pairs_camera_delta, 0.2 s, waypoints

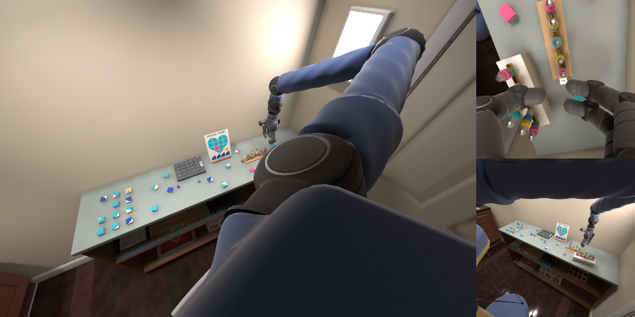R 203 -128 1081, 1 66 75, -18 -74 65, 24, tips 0 -24 159, 15 23 160, -15 22 160. Base. Head -58 48. Camera 880, 0 -66 -75

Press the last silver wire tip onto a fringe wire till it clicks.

position x=-1 y=-11 z=-23 rotation rx=-0.4 ry=+0.0 rz=-0.1 thumb thumb_x=+0 thumb_y=+0 thumb_z=+0 index index_x=+0 index_y=+1 index_z=+0 middle middle_x=+0 middle_y=+0 middle_z=+0 | base forward=+0 left=+0 turn_left=+0.0
